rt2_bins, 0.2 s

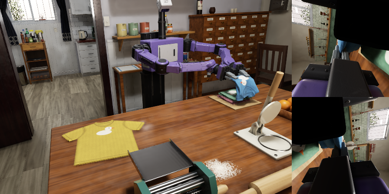R 720 65 162, 97 -2 -25, 24 -4 97, 9. L 735 159 161, 93 -28 -25, -25 4 -97, 10. Base. Camera 1482 -1022 531, -81 47 -35, 52 85 -5

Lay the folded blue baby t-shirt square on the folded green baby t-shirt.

0 119 130 126 128 129 128 237 120 129 127 128 130 128 236 128 128 128
